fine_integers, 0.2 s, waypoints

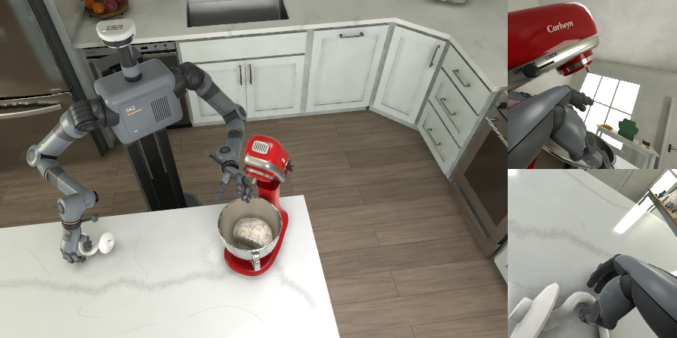R 367 -455 943, -7 18 -98, 54 -82 -19, 36, tips 17 21 124, 26 73 124, 6 73 125, -15 74 121. L 618 56 1166, 62 -76 -20, -72 -45 -53, 96, tips 17 13 122, 29 -106 123, 6 -107 125, -18 -107 121. Base. Camera 1341 -315 2255, -54 36 -76, 57 82 -2
36655,-45535,94322,-28292,-8350,264,3571,1690,2076,12375,2590,7290,12438,560,7302,12456,-1495,7351,12120,61756,5631,116563,17160,-15221,18491,9600,1662,1276,12185,2910,-10640,12333,560,-10718,12477,-1797,-10679,12109,0,0,0

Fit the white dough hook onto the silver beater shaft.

36678,-45384,93662,-28264,-8439,185,3615,1659,2001,12321,2637,7304,12442,560,7320,12462,-1522,7339,12121,61797,5645,116538,17165,-15219,18489,9600,1678,1245,12208,2860,-10641,12336,560,-10694,12509,-1842,-10671,12113,-1,0,5
